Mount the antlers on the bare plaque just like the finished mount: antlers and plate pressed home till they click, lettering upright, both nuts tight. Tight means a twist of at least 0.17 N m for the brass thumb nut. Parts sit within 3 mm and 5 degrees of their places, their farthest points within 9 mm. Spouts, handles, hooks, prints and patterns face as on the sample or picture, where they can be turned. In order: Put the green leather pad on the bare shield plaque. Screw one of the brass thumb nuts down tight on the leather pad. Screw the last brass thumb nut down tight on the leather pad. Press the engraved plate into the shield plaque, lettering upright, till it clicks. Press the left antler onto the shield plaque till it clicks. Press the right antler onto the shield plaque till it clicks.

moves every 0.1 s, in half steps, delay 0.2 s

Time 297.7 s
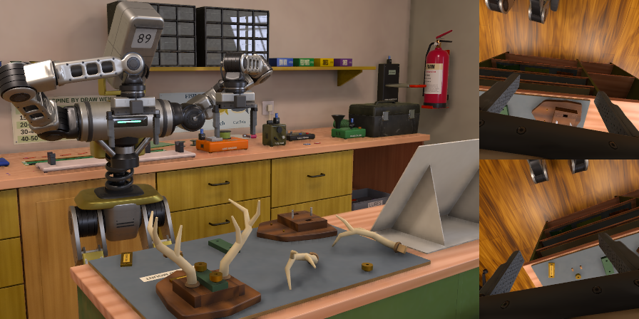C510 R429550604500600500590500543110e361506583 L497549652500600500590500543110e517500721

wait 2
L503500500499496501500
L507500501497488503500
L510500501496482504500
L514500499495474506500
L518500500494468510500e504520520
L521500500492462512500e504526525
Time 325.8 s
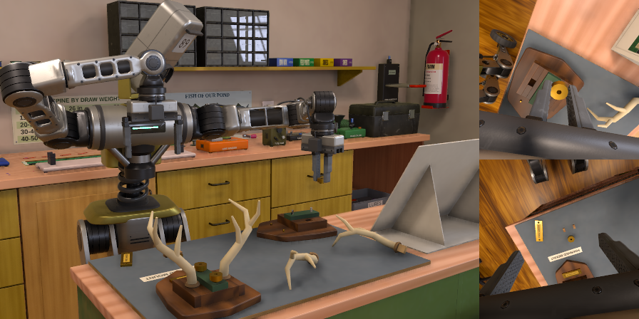C510 R449550562500600500590500543110e381507541 L553582606500600500586500450023e549536678

L485546494500474500500
L496524499498490501500
hold
hold
hold
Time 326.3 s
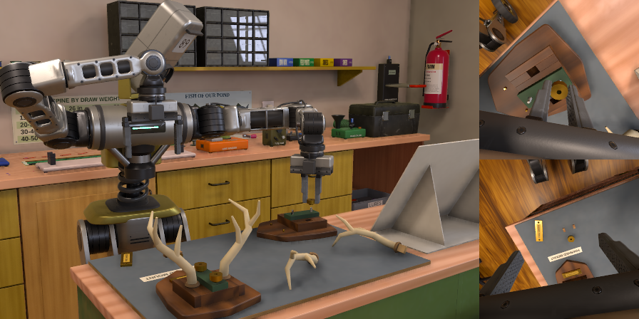C510 R449550562500600500590500543110e381507541 L550591605500600500594500467023e549537677

L500502500
L501506497502500499500
L501510497
L500510500
L500510500
L500510500
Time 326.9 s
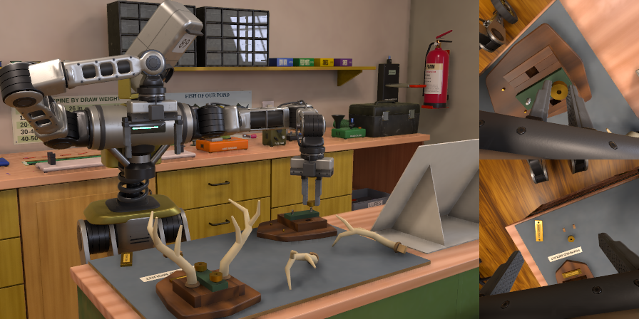C510 R449550562500600500590500543110e381507541 L550593605500600501594500467023e550537677

L500512500
L500512500
L500510500
hold
L500500500
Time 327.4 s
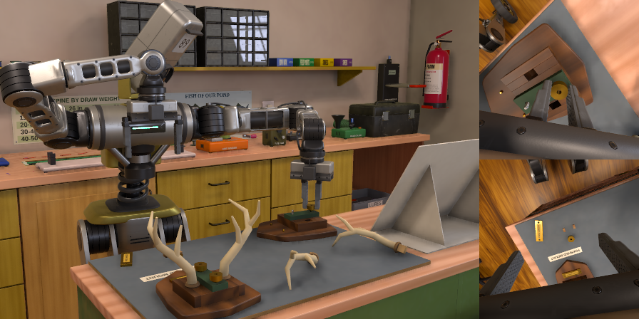C510 R449550562500600500590500543110e381507541 L550594605500600500594500467023e550537677

hold
hold
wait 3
R512508517509498497460 L500500500500548500500
R526518538520496491460 L500500500500598500500
R542526562535496486460 L500500500500616500500
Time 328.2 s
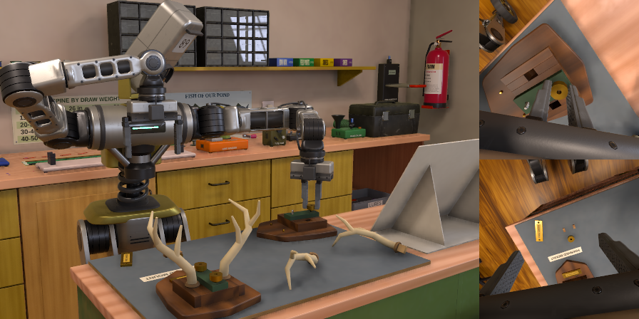C510 R450550563501600503590498543098e382508541 L550594605500600500589500453023e550537677

R556530582546496480460 L500500500500618500500
R563526592554498477460 L500500500500618500500
R566516594557502476470e525564485 L500500500500618500500
R567504589557508476500 L500500500500618500500
R566494583555512477500 L500500500500618500500
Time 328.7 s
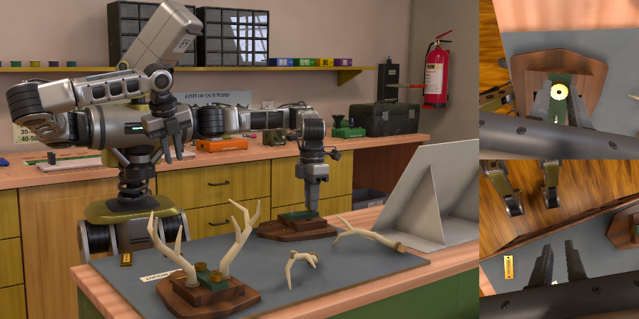C510 R465557585518588544586464537000e388522536 L550595605500600500498500400023e550538677

R568488576556516479500 L500500500500618500500
R569484565557522481500 L500500500500618500500
R572480549557528482500 L500500500500618500500
R574478536557534487500 L500500500500618500500e498496501
R577484520554540490500 L501500502500618500500
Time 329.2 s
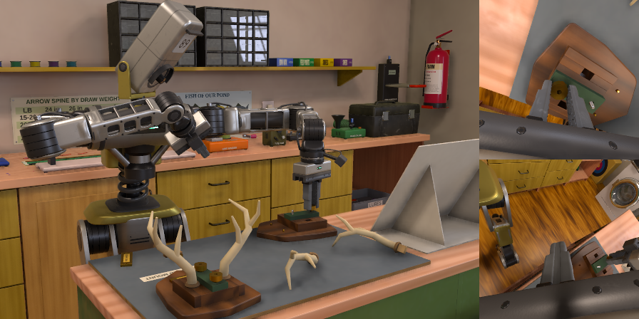C510 R484554604543549576579439495000e395542536 L550595605500600501409500458023e550538676

R578492505551544495500 L501500502500618500500
R577504491549548500500 L501500502500618500500
R575518479546552505500 L500500500500618500500
R567536468542556513500 L500500500500618500500
R559554461540556518500e539382502 L500500500500618500500e500502500
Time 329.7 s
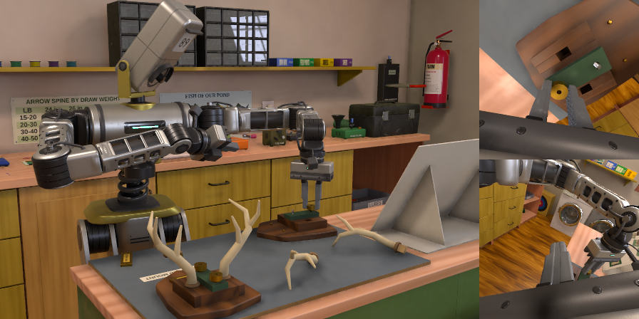C510 R505553605575513565563454437000e399552538 L550595605500600501423500563023e550538677

R547574452534558524500e553380520 L500500500500618500500e498496501
R534594446527558531500e564410533 L500500500500618500500
R517612450521556537500 L500500500500618500500
R500622458516552541500 L500502500500618500500
R492620469512542540500e538482523 L500502500500620500500e500494500
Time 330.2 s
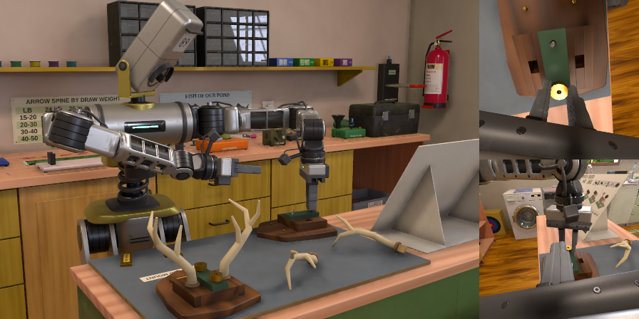C510 R516575593595521524526490404000e413528543 L550595605500600501523499597023e550538677

R491608480509532537500e553500537 L500502500500620500500
R502580493504520524500e541514526 L500502500500618500500
R516548499501508508500e520536510 L500502500500610500500
R519532500501502502500e506542500 L500502500500568500500
R517524500e504534501 L500500500500524500500
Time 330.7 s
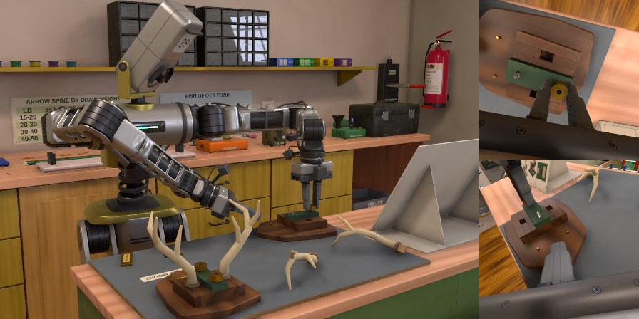C510 R515599589590544502502500400000e424532550 L550595605500600500594500533023e550537677

R509520501e502532499
R500522500e496530495
R496520499e494522496
hold
hold
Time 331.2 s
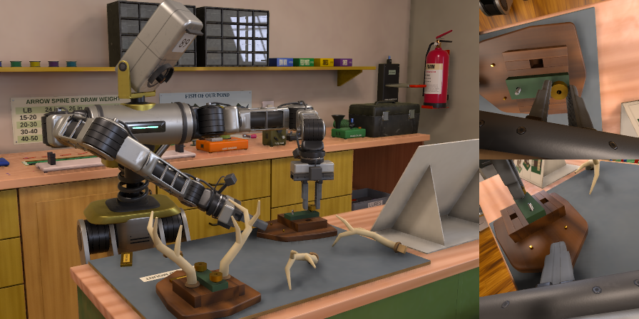C510 R518603588591542501502499400000e423539549 L550595605500600500599500513023e550538677

hold
L500502500500488500511
L500502500500470500500
L502500499500436500500
L502500499500402500500
